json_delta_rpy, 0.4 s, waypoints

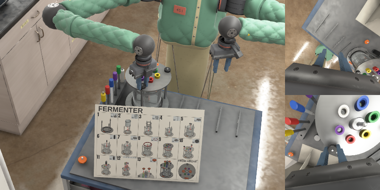R 695 -101 211, 0 0 -100, -76 64 -1, 26. L 588 213 289, 0 0 -100, 46 -89 0, 40. Base. Camera 1897 184 1304, -71 -17 -68, -25 97 2

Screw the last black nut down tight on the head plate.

{"right": {"position": {"x": -0.6, "y": 0.7, "z": -0.5}, "rotation": {"roll": 0.1, "pitch": 0.0, "yaw": -43.9}, "grip": 0.00}, "left": {"position": {"x": 0.1, "y": 0.0, "z": 0.0}, "rotation": {"roll": -0.1, "pitch": 0.0, "yaw": 0.0}}}
